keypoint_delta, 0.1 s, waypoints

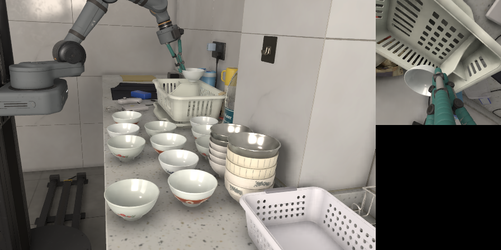R -23 188 1411, 37 93 4, -92 38 -8, 6. Camera 394, 1 31 95, 100 -5 0

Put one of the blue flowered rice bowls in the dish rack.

R496533497494502499505498500
